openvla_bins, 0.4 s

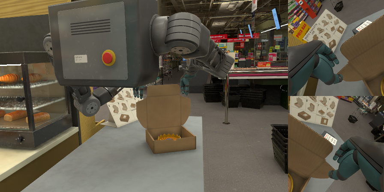R 252 -22 1463, 3 98 18, -19 -17 97, 31, tips 16 23 125, 21 69 125, 4 70 126, -13 70 122. L -20 1 1412, 3 98 17, 19 16 -97, 31, tips 15 -24 124, 21 -70 125, 4 -70 125, -13 -71 122. Base. Camera 1344, -4 -98 -17

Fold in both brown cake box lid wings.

130 156 135 126 128 127 85 128 128 128 128 128 128 128 128 128 128 128 128 130 156 134 127 128 127 82 128 128 128 128 128 128 128 128 128 128 128 128 128 128 128
